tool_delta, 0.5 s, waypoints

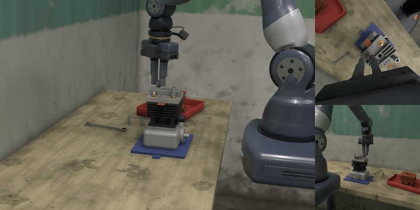R 11 286 1262, 0 100 0, 74 1 -67, 21. Base. Camera 1238, 1 27 96, 100 -3 0

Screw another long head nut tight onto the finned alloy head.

R501500499500500399500 B500500500
